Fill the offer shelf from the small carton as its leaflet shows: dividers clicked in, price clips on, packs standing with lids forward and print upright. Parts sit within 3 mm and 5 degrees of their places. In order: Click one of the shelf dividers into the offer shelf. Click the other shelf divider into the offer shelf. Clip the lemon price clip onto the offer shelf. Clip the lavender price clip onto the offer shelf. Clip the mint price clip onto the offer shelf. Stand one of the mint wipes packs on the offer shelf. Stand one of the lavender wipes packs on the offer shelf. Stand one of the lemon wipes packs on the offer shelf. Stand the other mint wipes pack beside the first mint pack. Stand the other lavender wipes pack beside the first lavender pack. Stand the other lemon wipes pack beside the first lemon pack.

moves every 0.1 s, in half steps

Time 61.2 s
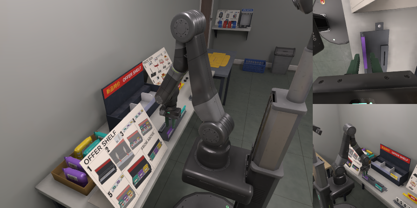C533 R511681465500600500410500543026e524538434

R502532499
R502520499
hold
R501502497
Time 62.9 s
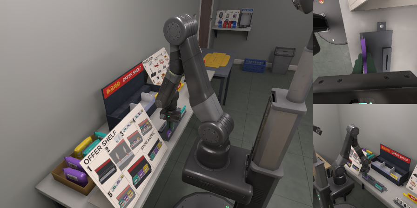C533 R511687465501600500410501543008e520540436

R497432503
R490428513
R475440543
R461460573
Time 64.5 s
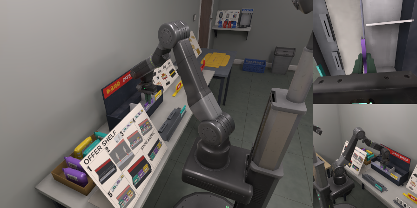C533 R478668511501600500410501543008e514548451

hold
hold
hold
R499498498
R497496497501500502500
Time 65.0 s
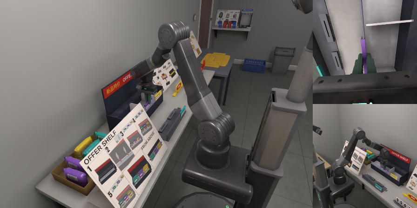C533 R478668511500600500410500543008e514548451

R497498497
R499504498
R499510498
R501510497
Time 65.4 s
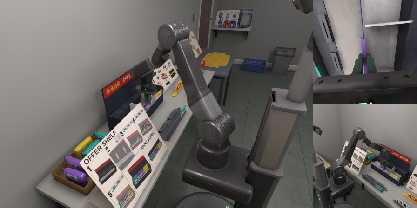C533 R477669511500600500410500543008e513549452

R501508497
R501510497
R502510499
R502510499
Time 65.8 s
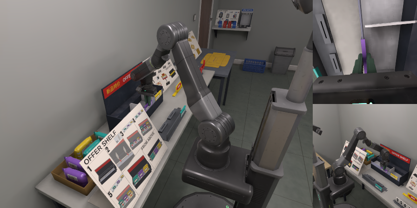C533 R477672511500600500410500543008e512550453

R501506497500500500518
hold
R501500497
hold
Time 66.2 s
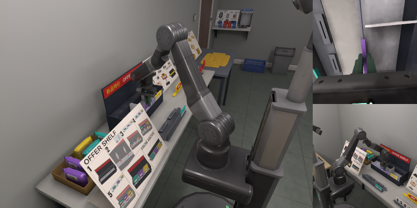C533 R477673511500600500410500543011e512550453

hold
hold
hold
hold
R501476497
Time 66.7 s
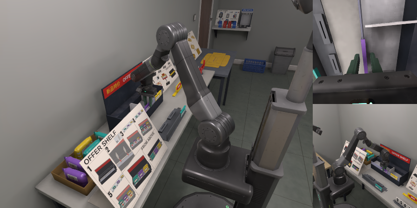C533 R477673511500600500410500543026e512550453

R509454496
R536448493
R564456493
R585476497
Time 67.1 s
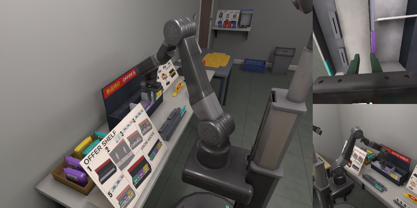C533 R487663510500600500410499543026e519544448

R597498503
R601508508
R601508508
R601508508
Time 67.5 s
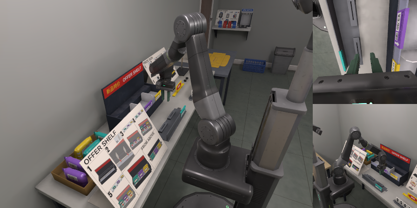C533 R509664512499600500410499543026e529541449

R601508508
R600512506
R594516506
R574528506
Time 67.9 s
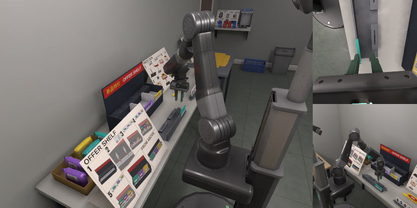C533 R529668514499600500410499543026e538540451

R551538503
R526536500
R508524499
R501512497
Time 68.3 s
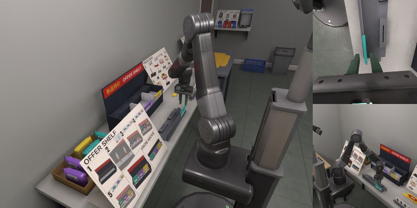C533 R534675514500600500410500543026e539543457

hold
hold
hold
R499520498
R499542498502502499500
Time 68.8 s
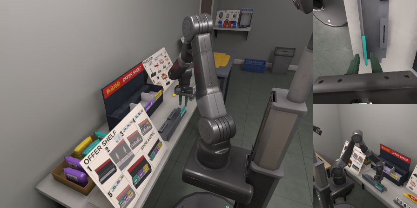C533 R534676514500600500410500543026e538544459

R498550501
R498544501
R499534498
R500520496
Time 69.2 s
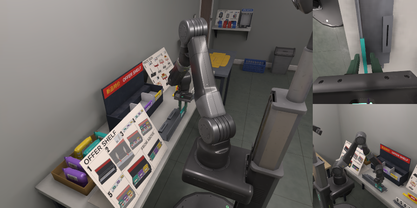C533 R534687514500600500410500543026e535549466

R501508497
hold
hold
R501498497500500500474
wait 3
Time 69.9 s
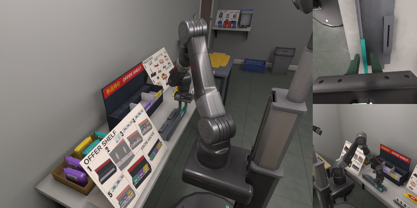C533 R534687514500600500410500543026e535549466

hold
hold
hold
hold
R499474498
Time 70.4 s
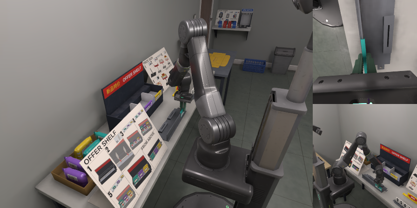C533 R534687514500600500410500543008e535549466

R498448496
R492430492
R484426487
R455442469
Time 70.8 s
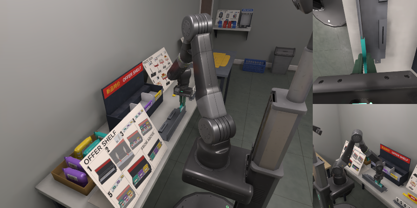C533 R533674513500600501410500543008e538542456

R425464449
R410482440
R409490438
R409494438
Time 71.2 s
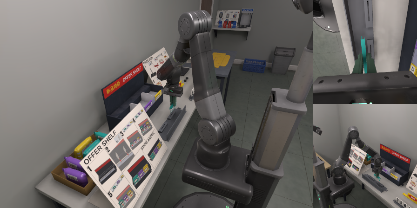C533 R515669502501600501410500543008e532539445

R411494438
R411492438
R409492438
R407494439
